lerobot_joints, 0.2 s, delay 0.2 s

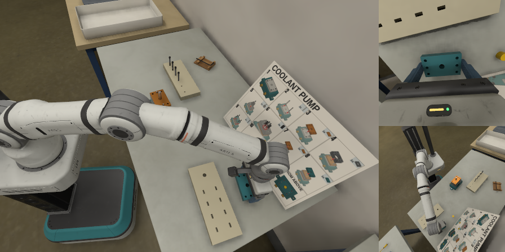R joints 13 64 45 0 70 -19, 782 -169 21, 0 0 -100, -9 100 0, 92. Torso joints 485. Base. Camera 526 -362 693, 9 56 -83, 100 -8 5
{"j1.pos": 13.2, "j2.pos": 64.5, "j3.pos": 45.0, "j4.pos": -0.1, "j5.pos": 70.1, "j6.pos": -18.5, "grip.pos": 83, "t1.pos": 484.8, "forward.pos": 0.0, "left.pos": 0.0, "turn_left.pos": 0.0}

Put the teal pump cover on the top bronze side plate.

{"j1.pos": 10.4, "j2.pos": 51.6, "j3.pos": 61.1, "j4.pos": -0.1, "j5.pos": 66.8, "j6.pos": -17.8, "grip.pos": 74, "t1.pos": 485.0, "forward.pos": 0.0, "left.pos": 0.0, "turn_left.pos": 0.0}
